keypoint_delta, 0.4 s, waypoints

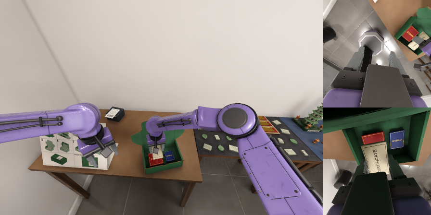R -29 622 379, 0 100 0, 97 0 22, 56. L -217 434 234, 0 100 0, 80 0 60, 68. Base. Camera 765, 0 63 78, 100 0 0

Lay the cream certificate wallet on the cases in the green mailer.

R497531507503499504494500502 L501500500499500499499500500 B500500500
